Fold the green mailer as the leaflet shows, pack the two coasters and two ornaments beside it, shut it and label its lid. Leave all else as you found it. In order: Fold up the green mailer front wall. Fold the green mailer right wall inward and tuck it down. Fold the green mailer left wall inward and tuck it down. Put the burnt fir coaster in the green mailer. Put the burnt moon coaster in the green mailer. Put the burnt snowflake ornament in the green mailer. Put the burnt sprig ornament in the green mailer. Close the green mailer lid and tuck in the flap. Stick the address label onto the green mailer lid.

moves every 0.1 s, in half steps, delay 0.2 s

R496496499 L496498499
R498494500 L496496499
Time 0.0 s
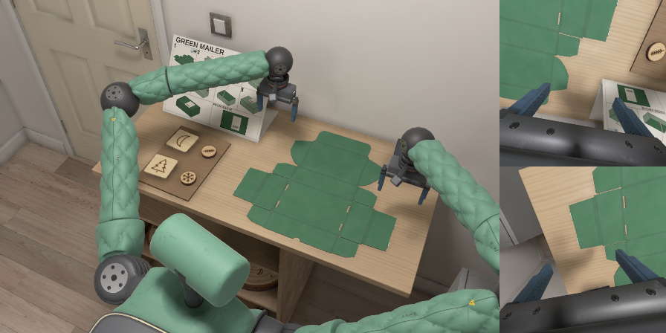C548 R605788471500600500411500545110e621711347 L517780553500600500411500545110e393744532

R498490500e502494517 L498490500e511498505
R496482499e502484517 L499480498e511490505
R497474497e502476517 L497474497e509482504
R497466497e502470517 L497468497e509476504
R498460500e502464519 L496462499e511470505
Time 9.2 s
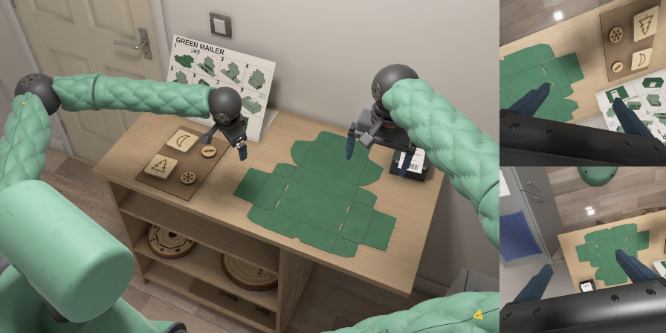C548 R564704428500600500410500543110e582628303 L482765499506595531451476584110e353715496

L506564450514530493500e498586491
L504558448514528493500e497582489
L503552445512526493500e493584486
L503544445513526491500e490582483
L502540443513524491500e488580481
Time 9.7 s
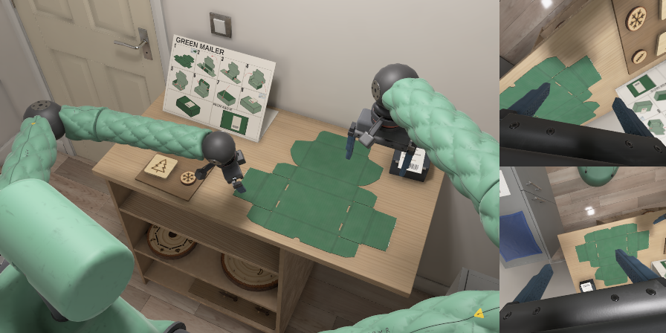C548 R564704428500600500410500543110e582628303 L484783486521590540474466590110e350737494

L502534443513524491500e489574479
L501526447513522491500e486564480
L497522446513520491500e485566478
L497516446511518488500e483564475
L498510450511518488500e485556476
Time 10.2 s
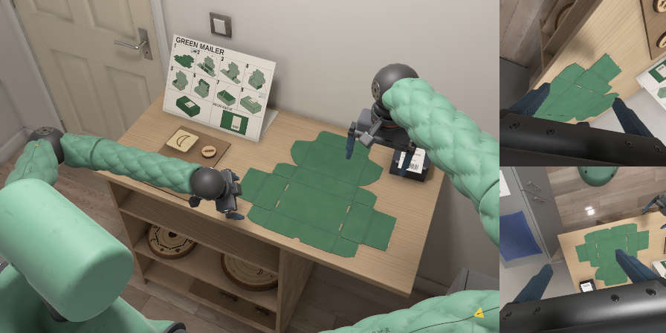C548 R564704428500600500410500543110e582628303 L485793471537582543491457590110e346756488

L495508453511516490500e487550476
L494504455510514492500e487546478
L496500458510512492500e489542479
L496498464508510492500e488536481
L493498468508510492500e488532481
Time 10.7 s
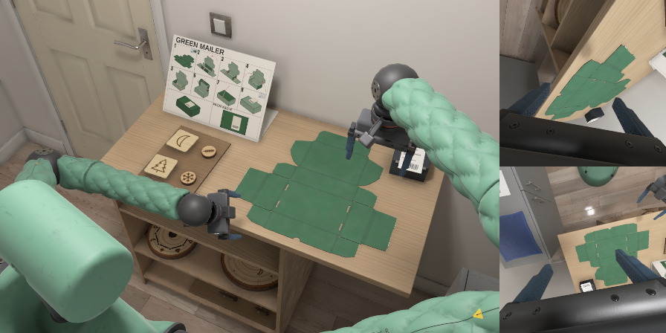C548 R564704428500600500410500543110e582628303 L485796458551574545500448586110e342769482

L493498471506508493500e487528485
L495496476505506495500e493522488
L496496481505506497500e494516490
L495494486503504497500e494512492
L496496491
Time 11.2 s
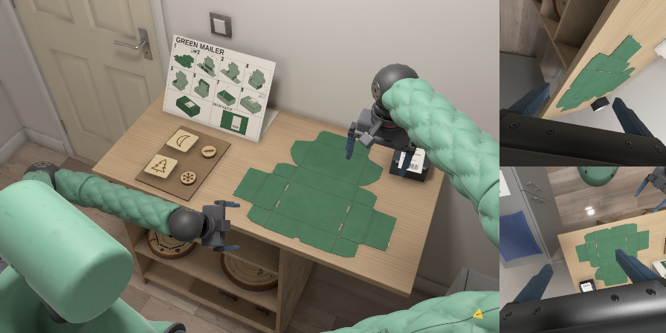C548 R564704428500600500410500543110e582627303 L484796450558568545503443582110e339776478

hold
hold
hold
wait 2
L495496497
L493494496
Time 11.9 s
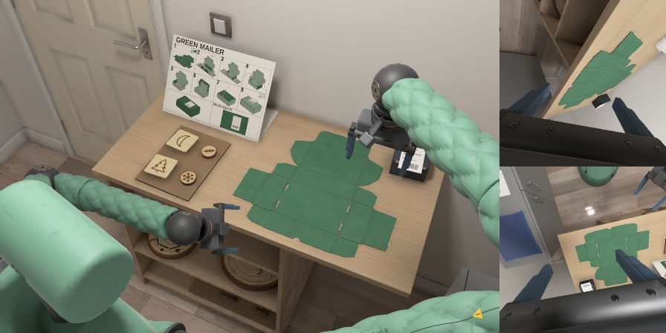C548 R564704428500600500410500543110e582628303 L484796449559567545504442582110e339777477

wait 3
L498498500
R499496498
R499494496
R501494494502502500500
R506492493504504501500
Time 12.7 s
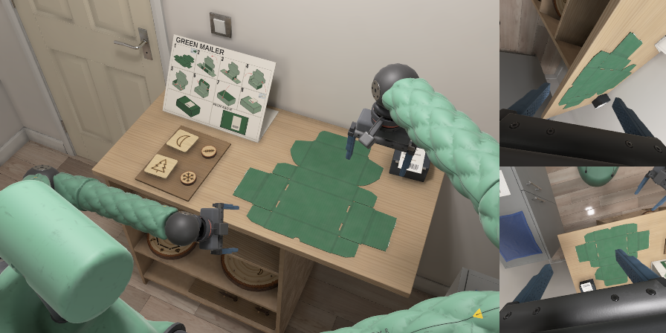C548 R564704428500600500410500543110e582628303 L483795449559567545504442582110e338777477

R511492490504504501500
R513490489504504501500e501500496
R513490487506506499500e499500494
R515488487506506499500e505504489
R518488484506506501500e507510487
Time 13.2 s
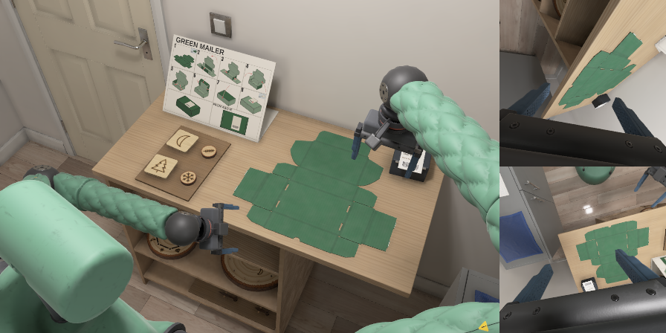C548 R568703426499600503412497547110e583629298 L483795449559567545504442582110e338777477

R521488482508506502500e506512483
R523488481510508502500e505514479
R526486479510508502500e506514477
R526486479510508502500e508516475
R526488478509510504500e509518473
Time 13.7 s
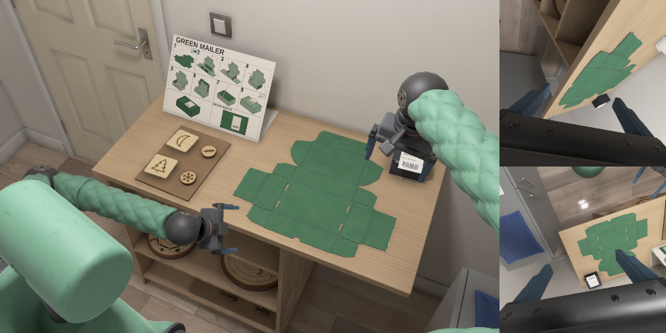C548 R574701421497599511415492552110e584633288 L483795449559567545504442582110e338777477

R526490478511510505500e509522471
R528490476512510503500e508524469
R531490475514510503500e510530467
R528492476513510505500e510532465
R528494476513510507500e509532469
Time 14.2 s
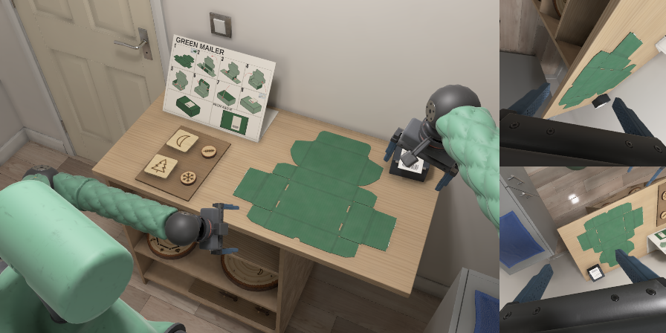C548 R583698416495597522420483558110e586641275 L483795449559567545504442582110e338777477

R528494476513510505500e510536467
R526496478515510506500e512540468
R524498479517510508500e512544468
R523500481517510508500e513548470
R523502483515508508500e514548475
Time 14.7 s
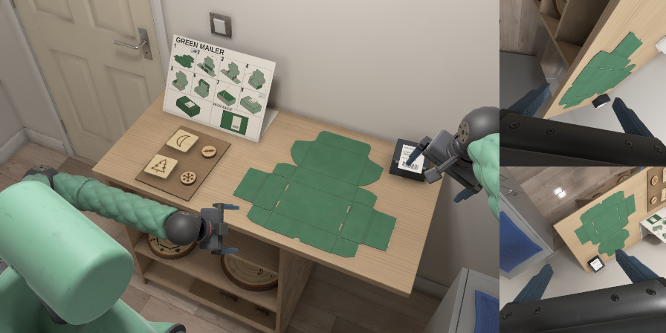C548 R592698410491593536428469562110e589653262 L483795449559567545504442582110e338777477

R520504486515508508500e514550477
R517506490516508510500e515558479
R514506493516508510500e516560483
R512506495516506510500e515558487
R508508500518506511500e515562489
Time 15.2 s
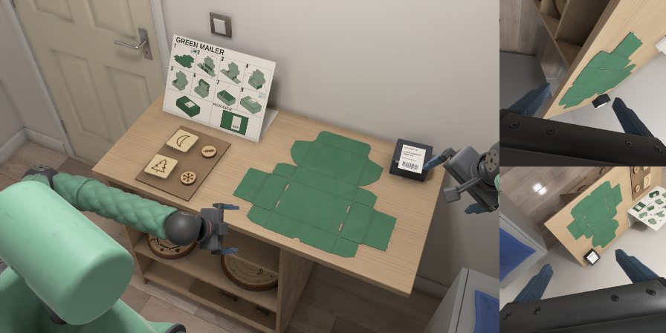C548 R598700406487585550436454562110e592669253 L483795449559567545504442582110e338777477

R505508505518504511500
R500508508516504510500
R497508514516504512500e519566505
R491506518516502512500e523576514
R489508522518500511500e523578522
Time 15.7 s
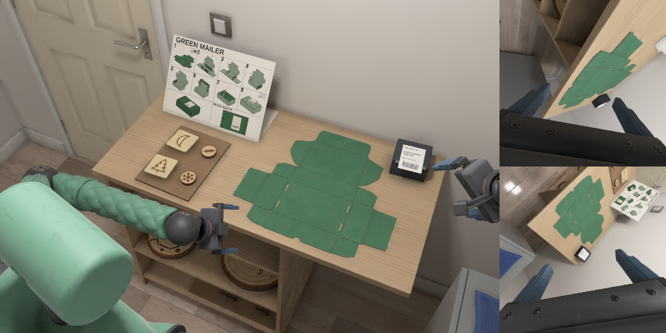C548 R601703408481575564445438556110e596686249 L483795449559567545504442582110e338777477

R485508527516500510500e524582527
R480506532516498512500e527588533
R477508536514498512500e528592544
R476512541512498511500e528594554
R475524545508496510500e529592560
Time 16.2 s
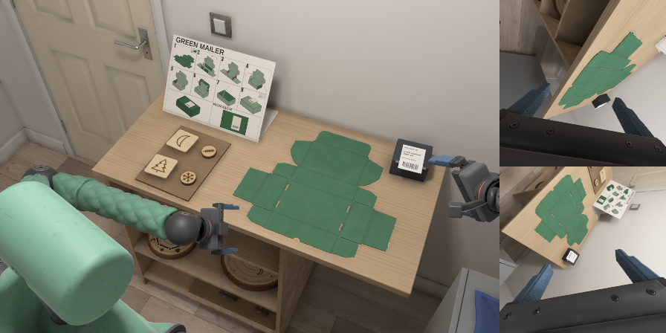C548 R598705416473561574453424545110e600704254 L483795449559567545504442582110e338777477

R475540554504494507500e528594573
R474556557499492506500e525588582
R473572561493492504500e522580586
R473584561489492502500e518570587
R469592558484490498500e515566592
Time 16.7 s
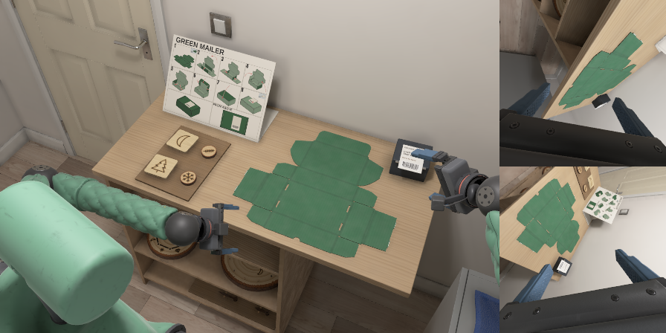C548 R592717431464557574457419541110e606724271 L483795449559567545504442582110e338777477

R467594558480490497500e512560595
R462596557481490495500e508554595
R458596556479488493500e505548598
R454590553480488491500e502540601
R450586554480488489500e499536605
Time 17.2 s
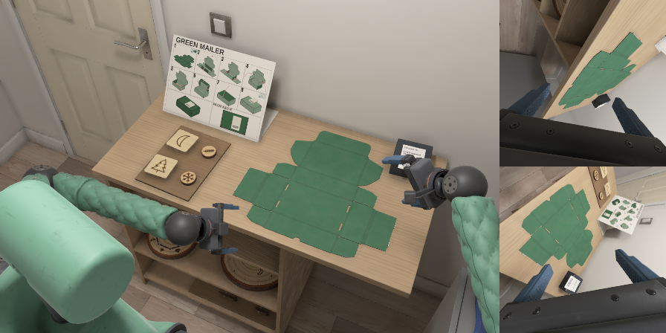C548 R583744448459568560451428549110e609738294 L483795449559567545504442582110e338777477

R448580551480486489500e496532600
R447574547481486487500e493526597
R448568543481488485500e491518597
R447562541483488486500e489514594
R450556537483488486500e487514589
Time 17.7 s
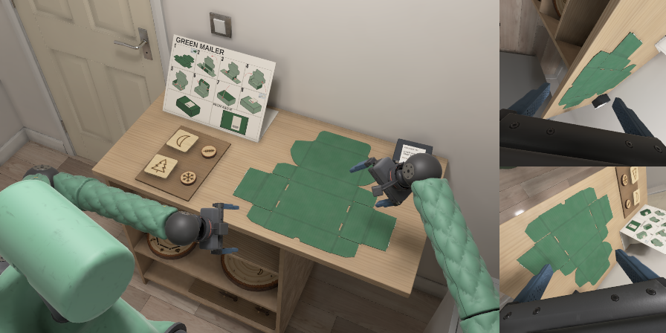C548 R570767462460582540438443554110e608744319 L483795449559567545504442582110e338777477

R453552534483488484500e484510591
R455546532485490484500e484504585
R456542528485490484500e482502582
R461536525488490483500e481500578
R463532524488490483500e480500575
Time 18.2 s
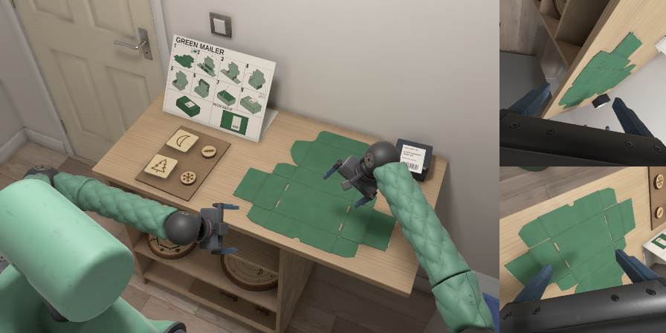C548 R558783472469592523425461554110e605745339 L483795449559567545504442582110e338777477

R466528521487490485500e479500571
R469524519489490485500e478498567
R473522518492492484500e479496561
R475518517494494484500e480494557
R478516515493494486500e478498556
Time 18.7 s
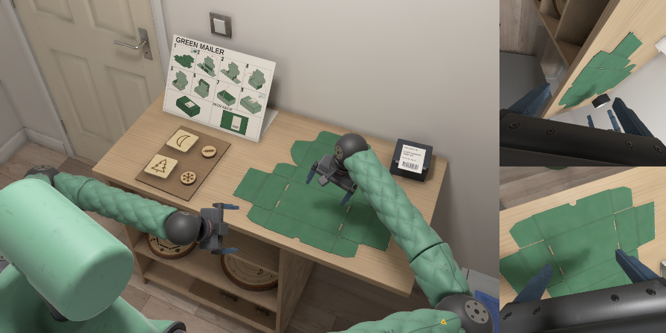C548 R549792479482598510416480550110e600743355 L483795449559567545504442582110e339777477

R481510512493494488500e480496549
R483510510495494488500e481496545
R486506509497496489500e482498541
R488504507496496491500e485494536
R490502506496498493500
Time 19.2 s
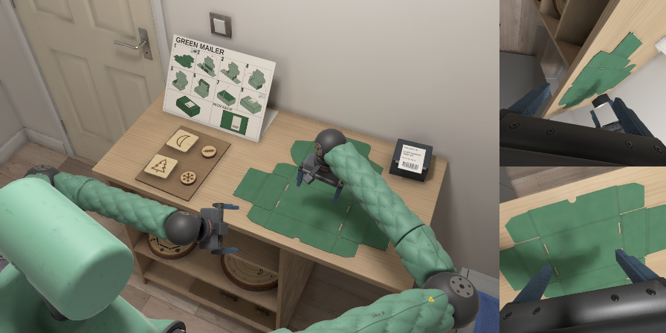C548 R544797483494600503411493546110e597741365 L483795449559567545504442582110e339777477

R491502504498498493500
R493500502499498496500
R496500501
hold
hold
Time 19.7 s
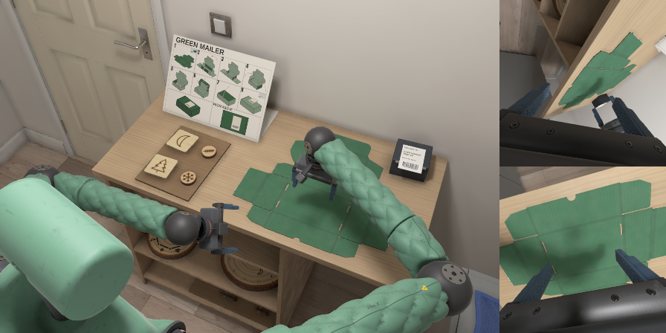C548 R542798484499600500410499544110e595740369 L483795449559567545504442582110e339777477

R499496498
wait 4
R497494497
hold
hold
hold
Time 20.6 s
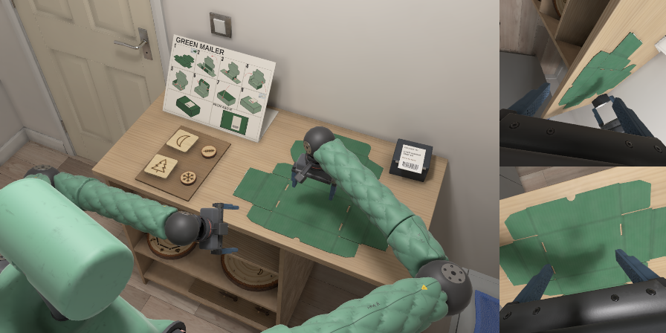C548 R542798484499600500410499544110e595739369 L483795449559567545504442582110e339777477

R516516537 L499498498502500499487
R535538574499500498500 L499498498502500499475
R537556583e454520569
R533566574 L498498500500500500475
R522578546
R508584516 L499496496500502500487
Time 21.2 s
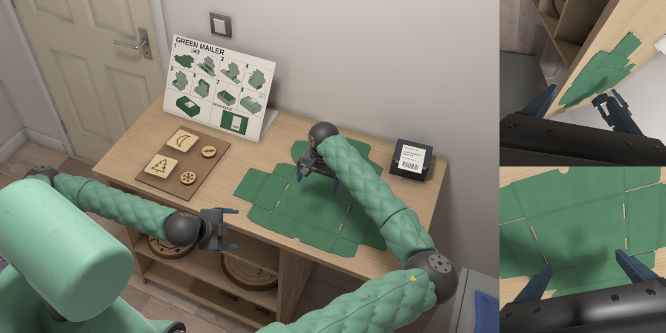C548 R549808499500600499410501544110e588743380 L483795449560566545503442581075e339777477

R501568502
R499540498 L499496496
R499518498
Re488504518
hold
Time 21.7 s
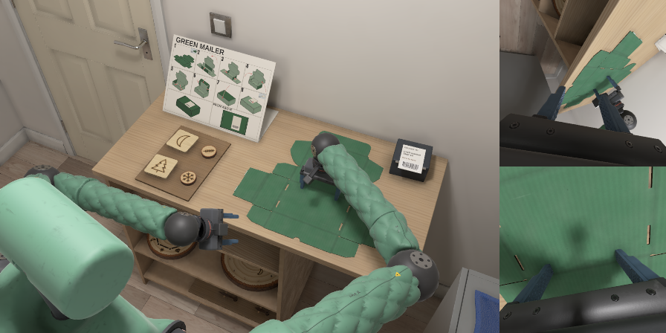C548 R551824503500600500410500544110e584751382 L483795448560566545504442581060e338777477

hold
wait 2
L500498498
hold
L500498498
L500496498
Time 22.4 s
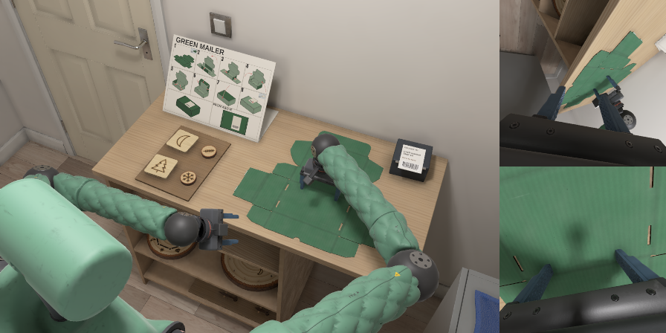C548 R551824503500600500410500544110e584750382 L483795448560566545504442581060e338777477

hold
hold
R493508488 L510514484519504498496
R485508476 L520532470538508497492
R484510465 L524538462544508496500
R483510461 L524534462546508499496
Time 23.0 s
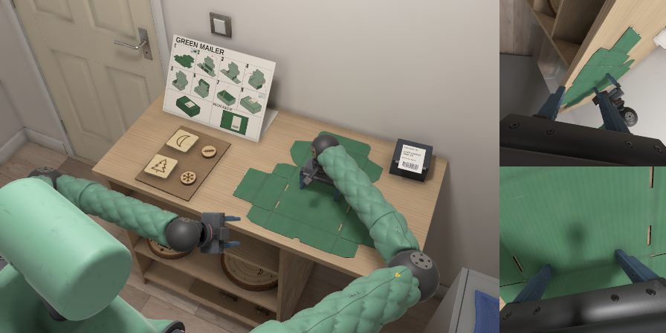C548 R550824502500600500410500544110e585750381 L486799446562559551506431572052e342781475

R481510460 L523534464544510498500e536528488
R480510462 L523536466544510496496e533524490
R480510462 L522538468544510496500e532524487
R480510462 L525540473542508496496e532524487
R480510462 L528544486543506494500e530522487
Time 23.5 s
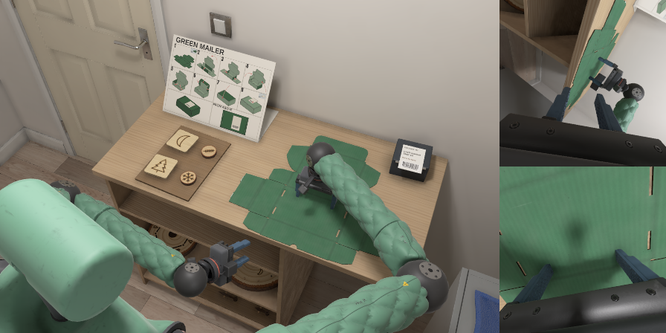C548 R546824493500600501410500544110e589751375 L492809436568532565509407537044e352791471

R480510462 L531550499541504491500e528520488
R480510462 L532552514536504488500e525516490
R482510465 L527548523530502489500e520514493
R487510476 L514528518516500492500e514508495
L505508505505500497497
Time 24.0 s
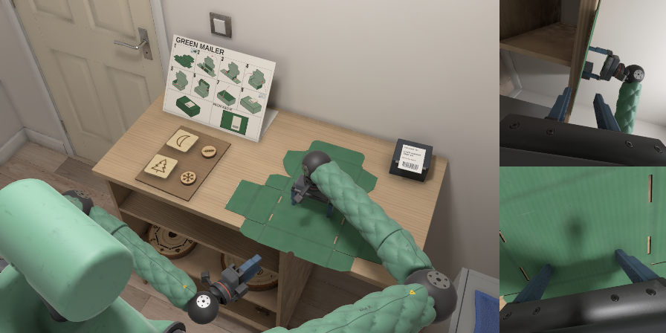C548 R543824485500600501410500544110e592751369 L501823438572502569502400502040e359797468

L498498500500500500497
hold
hold
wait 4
L496498501
hold
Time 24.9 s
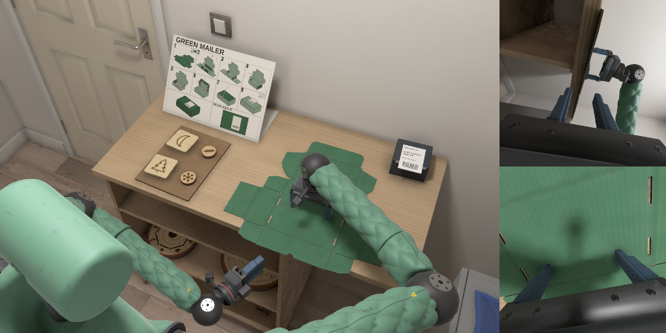C548 R542824484500600500410500544110e592751369 L502824439572500569500400499037e360797467

hold
hold
R490510481 L522496518500498500500
R483510469 L544496538500496500496e536496505
R480512462 L545496542500496500500e535490508
R480512462 L534498537500498500493e526488510
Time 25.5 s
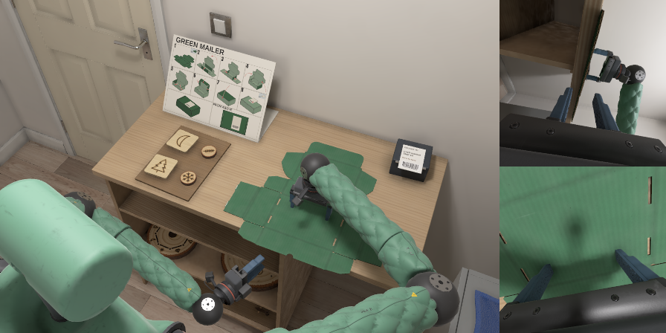C548 R541824482500600501410500544110e593751367 L505824442571500570500400499037e363797468

R484512471 L530496536e520488509
L528496536e518488509
L515496522
L503498505
hold
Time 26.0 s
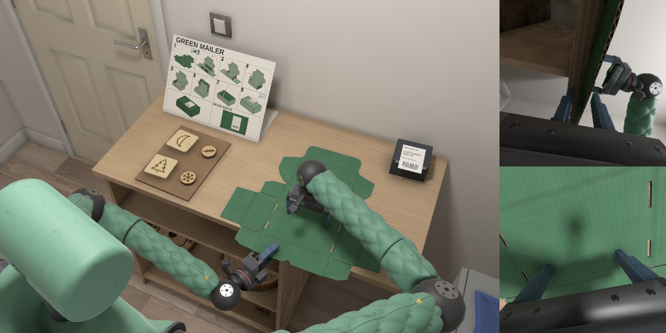C548 R539824477500600501410500544110e594751365 L515824452570499571500400499030e368794470

L499498498500500500470
hold
hold
hold
hold
hold
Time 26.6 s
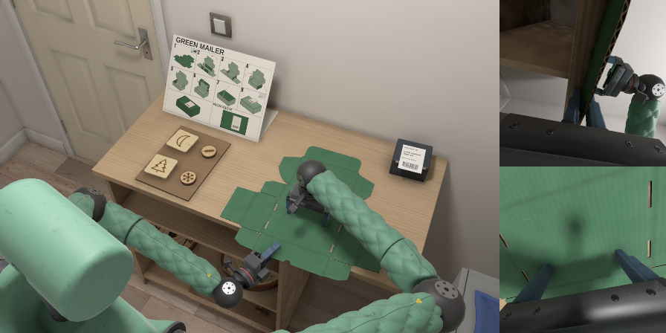C548 R539824477500600501410500544110e594751365 L515824452570500571500400499003e369794470

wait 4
R507466496498498500493
R525422498500498502483e513464497 L496496499498500500500
R550404508503500511500 L495490503485504501500
R565422514507500520481 L493482502473508500500
R581442522512500528500 L493478502467506500500e480476516
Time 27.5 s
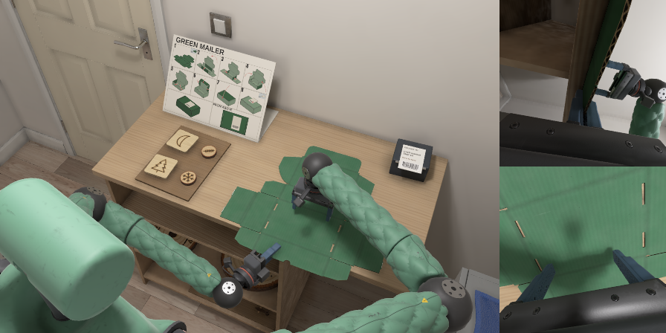C548 R545812478497600501410496543093e597745361 L515824452571503570501400504003e367794470

R589458524513498532490 L495478503465504502500e488476516
R595468525514498534500 L497480503464504506500e488474518
R592472527514500536490 L497486503463504508500e489474518
R592470527516500537500 L497486503463504508500e491470518
R594468527516500535490 L497486503463506509500
